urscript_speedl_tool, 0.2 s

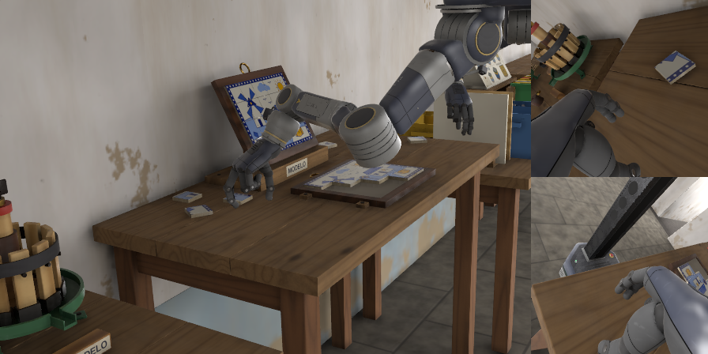R 601 462 2076, 0 100 -1, 2 -1 -100, 69, tips 15 5 125, 24 89 126, 6 89 125, -10 40 66, -21 39 59. L -56 461 1452, 1 100 1, 93 -1 36, 68, tips 15 -6 124, 24 -88 126, 6 -88 126, -10 -40 66, -22 -39 59. Base. Camera 522, -1 27 96, 100 5 0

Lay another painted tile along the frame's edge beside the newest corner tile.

speedl(in_tool([0.000, 0.000, 0.000, 0.00, 0.00, 0.00]), a=5) # right
rq_move(73) # right
set_thumb([0.000, 0.000, 0.000]) # right
set_index([0.000, 0.000, 0.000]) # right
set_middle([0.000, 0.000, 0.000]) # right
set_ring([0.000, 0.000, 0.000]) # right
set_little([0.000, 0.000, 0.000]) # right
speedl(in_tool([-0.035, -0.049, 0.000, 0.03, -0.01, -0.22]), a=5) # left
rq_move(75) # left
set_thumb([0.000, 0.000, 0.000]) # left
set_index([0.000, 0.000, 0.000]) # left
set_middle([0.000, 0.000, 0.000]) # left
set_ring([0.000, 0.000, 0.000]) # left
set_little([0.000, 0.000, 0.000]) # left
set_base([0.000, 0.000, 0.00])
